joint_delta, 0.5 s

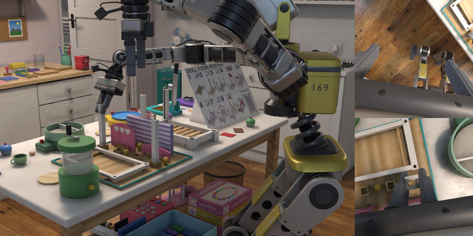R joints 87 27 -90 46 -71 62 -42, 662 -172 161, 29 43 -85, 83 -55 0, 17. L joints 141 48 -117 88 -58 104 -144, 427 283 400, 0 0 -100, 0 -100 0, 110. Torso joints 339. Base. Camera 199 1369 580, 11 -96 -27, -99 -11 0

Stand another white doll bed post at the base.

R605578499604547611480483 L501499500498501502500500 T499 B500500500
